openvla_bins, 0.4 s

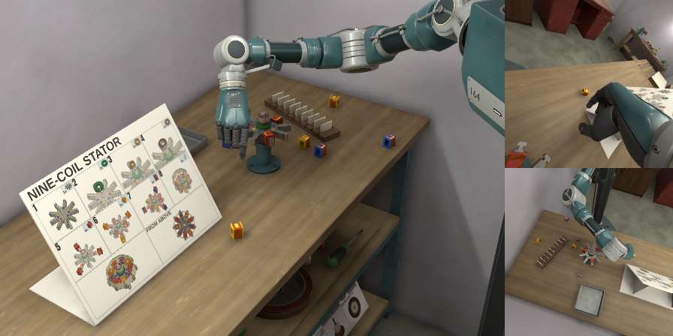R -25 -47 1715, 3 83 56, 3 56 -83, 20, tips 14 22 124, 15 72 125, 6 44 74, -10 41 65, -22 40 59. Base. Camera 1858, -1 -83 -55

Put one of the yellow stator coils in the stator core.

127 186 90 127 104 114 55 128 128 128 128 128 128 128 128 128 128 128 128 128 128 128 128 128 128
